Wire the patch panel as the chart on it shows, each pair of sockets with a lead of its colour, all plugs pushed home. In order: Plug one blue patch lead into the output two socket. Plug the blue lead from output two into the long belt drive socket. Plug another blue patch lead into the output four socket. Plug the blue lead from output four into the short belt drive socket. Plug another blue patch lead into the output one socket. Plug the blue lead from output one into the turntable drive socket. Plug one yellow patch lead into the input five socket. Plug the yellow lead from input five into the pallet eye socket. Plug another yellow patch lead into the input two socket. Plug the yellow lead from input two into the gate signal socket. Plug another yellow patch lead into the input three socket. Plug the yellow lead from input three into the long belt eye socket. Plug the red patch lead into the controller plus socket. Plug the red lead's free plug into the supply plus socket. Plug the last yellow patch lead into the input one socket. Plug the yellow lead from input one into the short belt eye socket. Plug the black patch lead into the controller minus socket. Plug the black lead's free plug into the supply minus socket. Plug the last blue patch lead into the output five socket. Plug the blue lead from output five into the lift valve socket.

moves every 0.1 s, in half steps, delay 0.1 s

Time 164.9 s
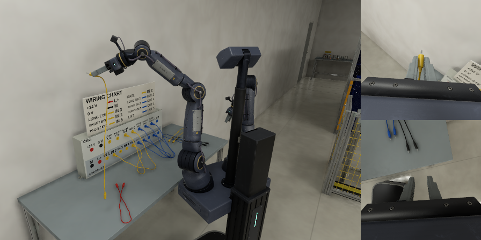C522 R591662657473593526569500572026e596570574 L407545493410543496495500600012e515570516

hold
hold
hold
hold
hold
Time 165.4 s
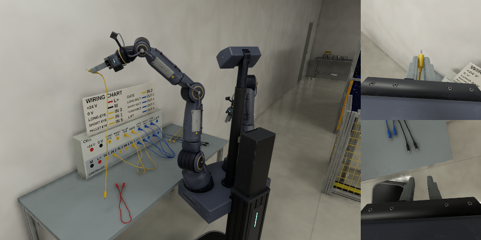C522 R591662657473593526569500572026e596570574 L407543493410542495495500600012e515570516

L502500494
hold
hold
hold
L501500498
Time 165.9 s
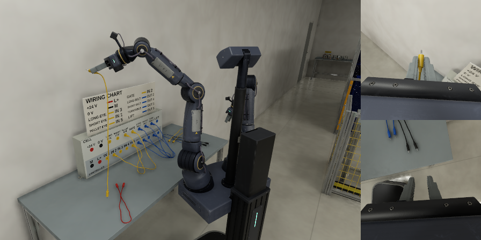C522 R591662657473593526569500572026e596570574 L407543493410543495495501600012e515570516

hold
hold
hold
hold
hold
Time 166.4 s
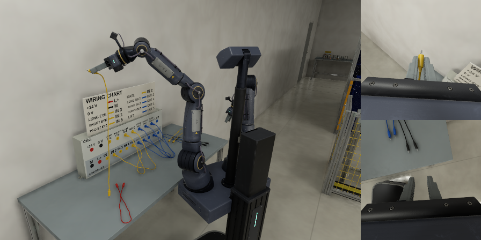C522 R591662657473593526569500572026e596570574 L407544493410543495495501600012e515570516

hold
hold
hold
hold
hold
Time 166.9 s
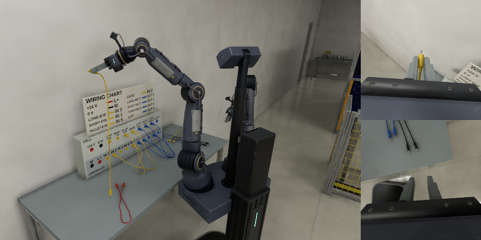C522 R591662657473593526569500572026e596570574 L407544493410543495495501600012e515570516

hold
hold
hold
hold
hold
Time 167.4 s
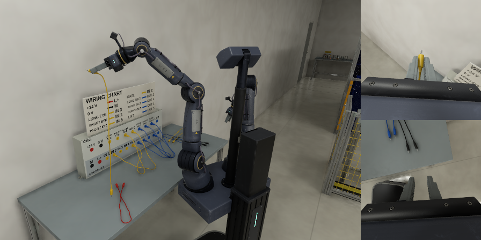C522 R591662657473593526569500572026e596570574 L407544493410543495495501600012e515570516

hold
hold
hold
hold
hold
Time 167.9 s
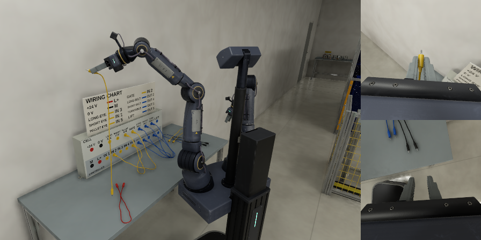C522 R591662657473593526569500572026e596570574 L407544493410543495495501600012e515570516

hold
hold
hold
hold
hold
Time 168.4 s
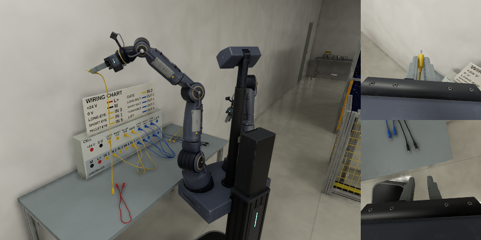C522 R591662657473593526569500572026e596570574 L407544493410543495495501600012e515570516

hold
hold
hold
hold
hold
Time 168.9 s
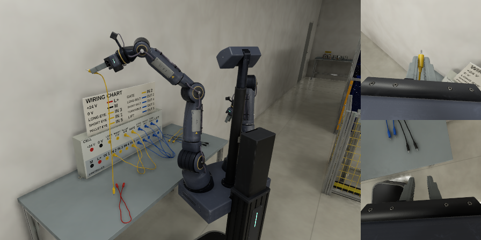C522 R591662657473593526569500572026e596570574 L407544493410543495495501600012e515570516

hold
hold
hold
hold
hold
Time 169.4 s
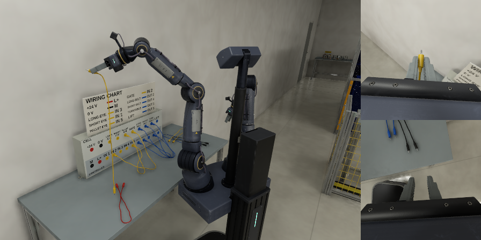C522 R591662657473593526569500572026e596570574 L407544493410543495495501600012e515570516

hold
hold
hold
hold
hold
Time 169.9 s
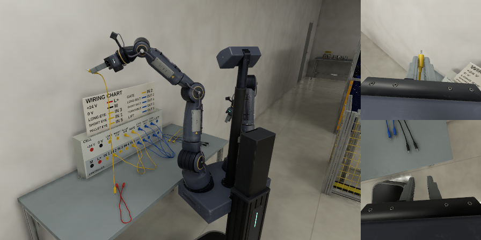C522 R591662657473593526569500572026e596570574 L407544493410543495495501600012e515570516

hold
hold
hold
hold
hold
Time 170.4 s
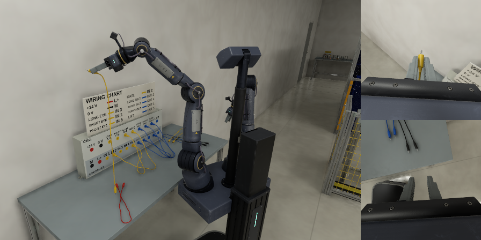C522 R591662657473593526569500572026e596570574 L407544493410543495495501600012e515570516

L484498496501504509500
L465496496500508517500
L438496495501514528500
L421494495502520537500
L408494494503524544500
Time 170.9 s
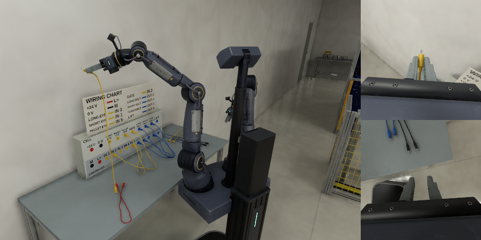C522 R591662657473593526569500572026e596570574 L397543493404530502502500600012e515569510

L407494494505526546500
L423506502505524538500
L445524510505520527500e475504434
L478548526503514514500
L507572539499510502500
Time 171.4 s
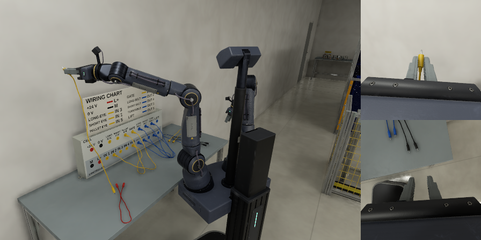C522 R591662657473593526569500572026e596570574 L379545493402500521521500598012e510569493

L532592552497510490500
L545606559495510483500
L548614562494510481500e548500509
L548616562494508481500
L548616562494508481500
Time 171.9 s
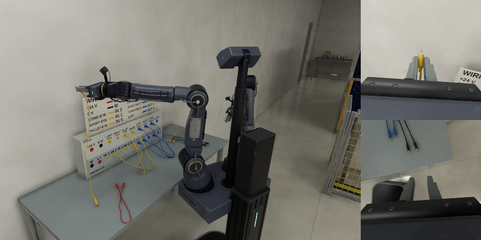C522 R591662657473593526569500572026e596570574 L385569507405507529529500596012e519569491

L550616563494510481500
L550618563492510480500
L548618562492510480500e512502491
L548616562492508480500e503502486
L550618563492508482500e489504471
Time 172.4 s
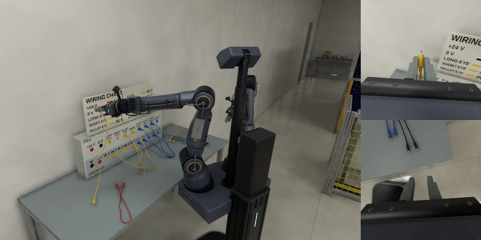C522 R591662657473593526569500572026e596570574 L399602525410526536537500593012e526570487

L550618561493510483500e471506451
L549618558493510483500e447508440
L548618560492510482500e431508450
L549618565492508482500e422506474
L548616560492508482500e421504501
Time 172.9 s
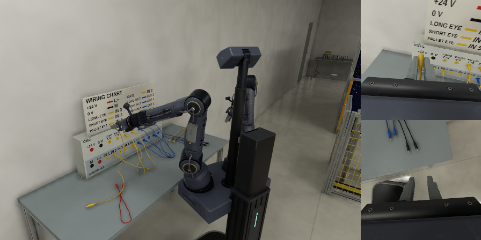C522 R591662657473593526569500572026e596570574 L410629540418541540544500590012e516571476

L548614560492508482500e415504518
L550616561490510481500
L552616561489510483500
L550616561491510484500
L550614561491508484500
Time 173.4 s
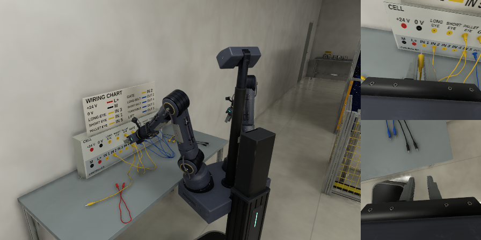C522 R591662657473593526569500572026e596570574 L424663558430558542552501586012e487574485

L546614561491508484500
L538610565491508484500
L512596566492508487500
L481580570493506491500
L444562571496504494500
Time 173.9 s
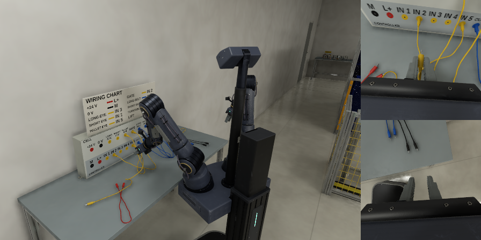C522 R591662657473593526569500572026e596570574 L431690575441569541557500582012e462588506

L419542571e447556551
L414530562
L427520550
L447512536
L463506525
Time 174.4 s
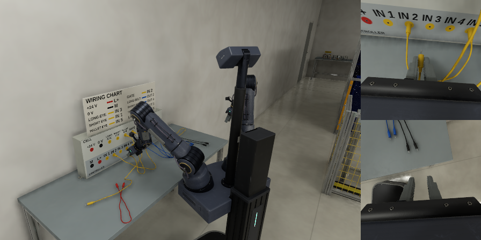C522 R591662657473593526569500572026e596570574 L413701591443571541558500581012e453599518

L480502514
L487500506
hold
hold
L501498498
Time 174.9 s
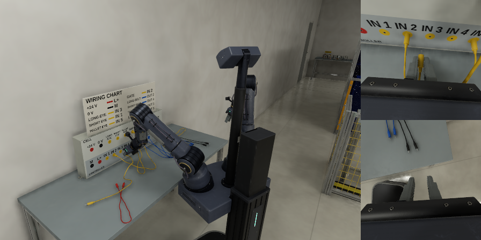C522 R591662657473593526569500572026e596570574 L408702594443571541558500581012e452601519

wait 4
L502498501
hold
hold
L501498498
hold
L500500506
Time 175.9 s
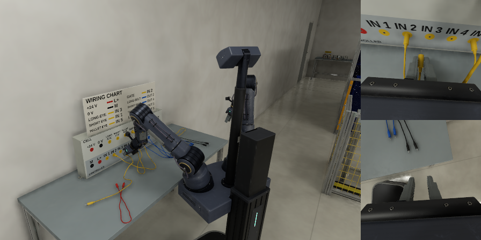C522 R591662657473593526569500572026e596570574 L408702594443571541558500581012e452601519

L498506518
L495510530
L492510535
L487506529502500501500
L483502524
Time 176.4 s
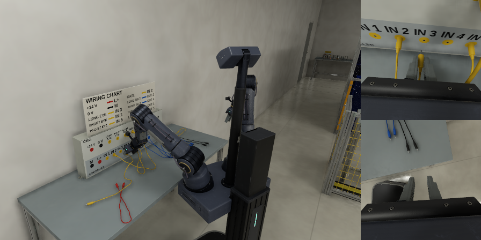C522 R591662657473593526569500572026e596570574 L406704601442571541558500582012e451604525

L482498515e495514509
L485496512
L489498507
L489498507
L489498507
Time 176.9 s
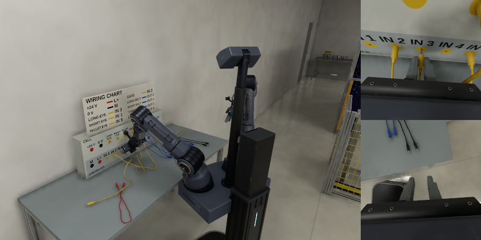C522 R591662657473593526569500572026e596570574 L402704604442571541558500581012e451607527

L488498509501500503500
L487498508
L483498511503500503500
L483496511
L481496512503500503500
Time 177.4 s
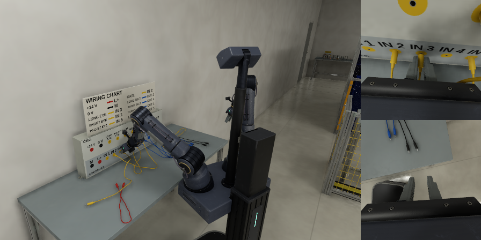C522 R591662657473593526569500572026e596570574 L400704606442570542558500581012e450608528

L481496512502500505500
hold
hold
hold
hold
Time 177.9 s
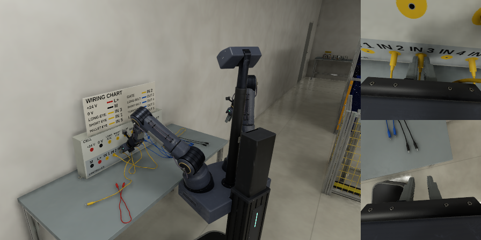C522 R591662657473593526569500572026e596570574 L400704606441570542558500581012e450608529

hold
L492496504
L497496501503500503514
L498496499
hold
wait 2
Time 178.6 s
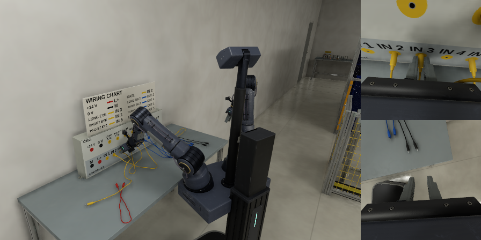C522 R591662657473593526569500572026e596570574 L399704606441569542558500581020e450608528

hold
L505496498
L512486491
L523474483
L541464468
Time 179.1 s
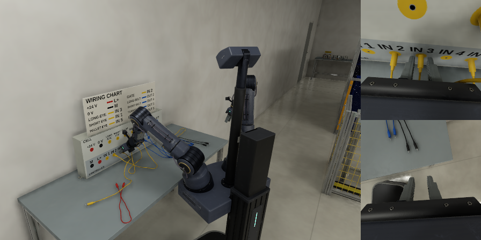C522 R591662657473593526569500572026e596570574 L400702605441568543558500581026e451606526

L555462454500498500500
L548466437500492500500e518458456
L529476419500484500500
L501486392498470499500
L480492374499460497500
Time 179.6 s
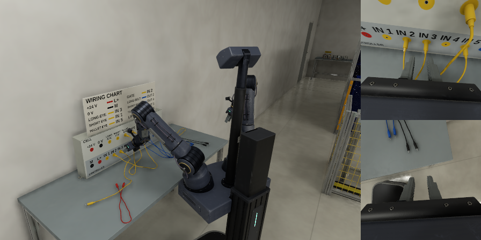C522 R591662657473593526569500572026e596570574 L411695590437568538552500586026e456595515

L465496362499454497500
L461500356501452498500
L460504358500452500500e506488460
L461506356498452499500e504494461
L462510359499452497500
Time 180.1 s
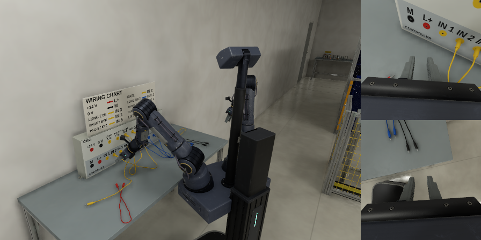C522 R591662657473593526569500572026e596570574 L401695555428569510514500599026e459591504

L463516361499452497500
L464520364500454500500
L466524360500454500500
L465528362500454500500
L467530373501458498500
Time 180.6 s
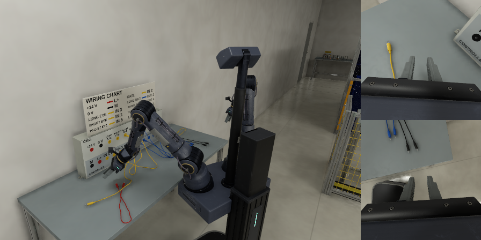C522 R591662657473593526569500572026e596570574 L392700519431570481472499596026e457592498

L470532394501464498500
L475534416500474500500e471530487
L480532444498484499500e472530490
L484526469498492499500
L490518486
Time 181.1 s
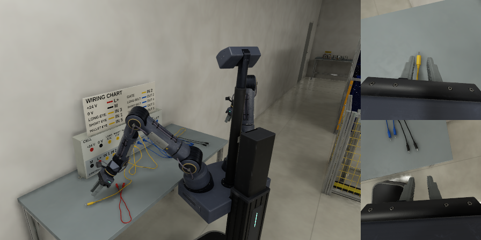C522 R591662657473593526569500572026e596570574 L384709497439571464449500586026e450599496

L495510492
hold
hold
L502498501
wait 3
L499510497
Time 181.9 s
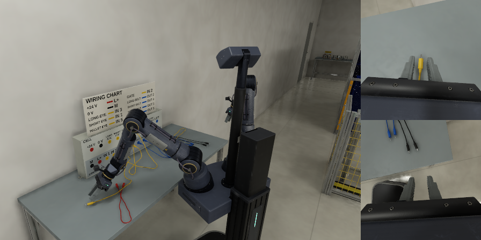C522 R591662657473593526569500572026e596570574 L383711496439571464449500586026e449600496

L496524499502500501500
L494538498
L496542499
L499536497
L501524498
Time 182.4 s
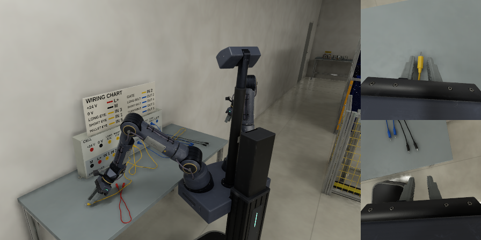C522 R591662657473593526569500572026e596570574 L382720495439571464449500586026e445607497

hold
L503502499
hold
L503500499500502500474
hold
L502498501500500500500
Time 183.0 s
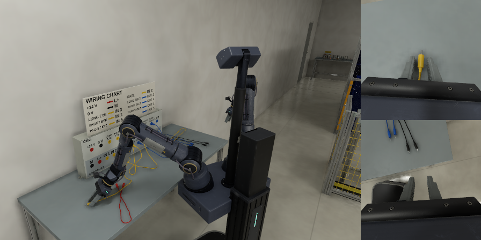C522 R591662657473593526569500572026e596570574 L382721495439571465450500586026e444608497

hold
hold
L501498498
hold
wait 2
L503480499
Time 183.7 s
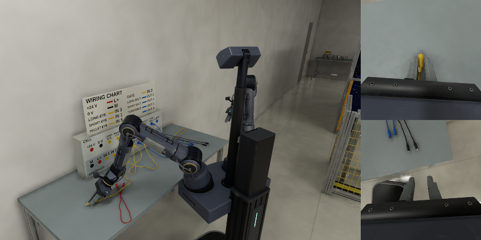C522 R591662657473593526569500572026e596570574 L382721495439571464449500586012e444608497

L505458504
L515436518500504500500
L528426536500508500500
L546428561500514500500
L559438585500518500500
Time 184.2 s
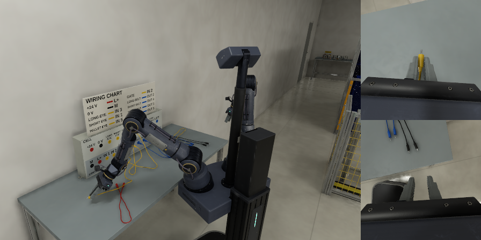C522 R591662657473593526569500572026e596570574 L384710499438571466452500588012e450599497

L565446602500524500500e540460508
L565448609500530500500
L560450617500540500500
L549456624500550500500
L539462627500558500500
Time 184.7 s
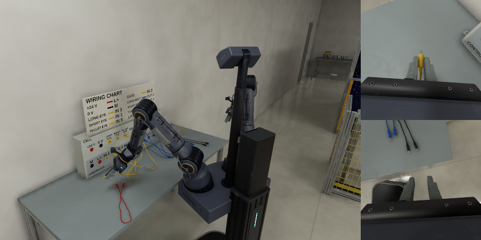C522 R591662657473593526569500572026e596570574 L401695528431571485479500598012e463587499

L530468622500560500500
L522472616500562500500
L518474615502564501500
L510474608502560501500
L499474602502554501500
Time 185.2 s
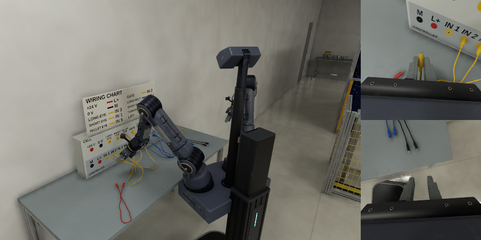C522 R591662657473593526569500572026e596570574 L407688557432571520528500596012e466585500

L481472593500542500500e488510515
L465474579500528500500e486512522
L461478554501514498500
L469484533502508501500
L482490515
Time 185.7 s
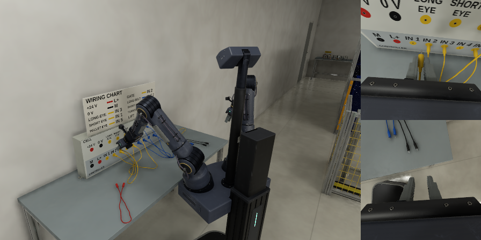C522 R591662657473593526569500572026e596570574 L401681580442571540557500582012e463587506

L489494507
hold
hold
hold
L492490504
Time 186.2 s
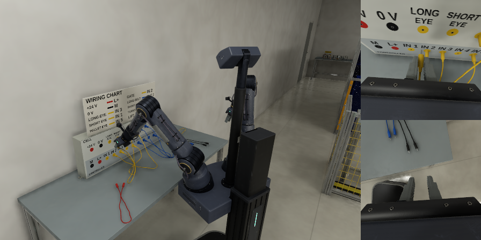C522 R591662657473593526569500572026e596570574 L399681581442570541558500581012e463587506

L483482511
L477478515499500497500
L477482517
L477490515500500500500
L481496512
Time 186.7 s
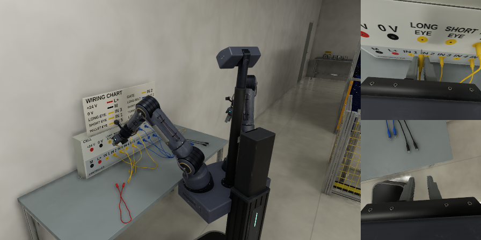C522 R591662657473593526569500572026e596570574 L394677585443571541558500581012e461589508

L484496509
L488496509
L489498507
L489496507
L489496507
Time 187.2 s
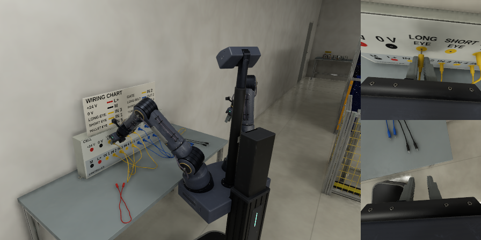C522 R591662657473593526569500572026e596570574 L390677587443571541558500581012e459591509

L487496508501500503500
L483496511503500503500
L483496511
L481496512504500506500
L481496512
